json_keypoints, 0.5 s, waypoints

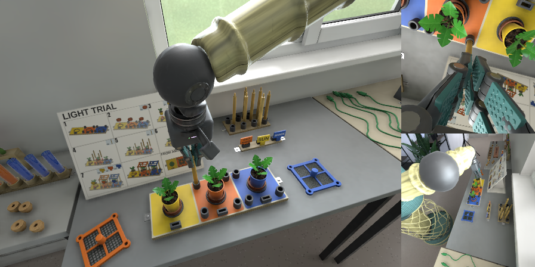R 765 45 175, 23 -10 -97, 43 90 1, 4. Base. Camera 491 210 517, 61 -44 -66, -64 -77 -8
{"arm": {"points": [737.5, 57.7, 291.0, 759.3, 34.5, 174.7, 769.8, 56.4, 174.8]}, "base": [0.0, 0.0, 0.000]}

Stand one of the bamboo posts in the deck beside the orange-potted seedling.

{"arm": {"points": [739.7, 55.9, 259.6, 761.9, 35.0, 143.1, 770.5, 53.1, 143.2]}, "base": [-0.1, 0.0, 0.001]}
